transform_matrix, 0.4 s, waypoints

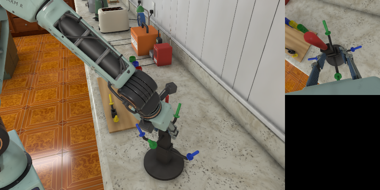R 475 -204 173, 48 15 -86, 29 -96 0, 55. Base. Camera 101 -559 680, 51 64 -58, 77 -64 -2
matrix: 0.825 0.290 0.484 0.475 0.249 -0.957 0.149 -0.204 0.507 -0.003 -0.862 0.173; gripper: 0.055
base: 0.000 0.000 0.000

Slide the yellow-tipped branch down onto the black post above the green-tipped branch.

matrix: 0.830 0.290 0.478 0.437 0.251 -0.957 0.145 -0.201 0.499 0.000 -0.867 0.238
